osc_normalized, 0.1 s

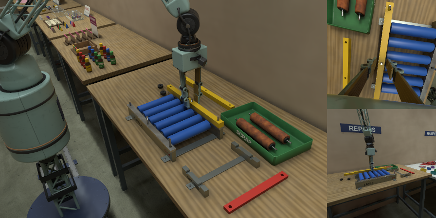R 641 -430 90, 0 0 -100, -100 0 0, 40. Base. Camera 71 -1301 715, 37 76 -54, 86 -49 -10

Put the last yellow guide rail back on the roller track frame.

[0.000, 0.000, 0.025, 0.000, 0.000, 0.000, 0.55, 0.000, 0.000, 0.000]
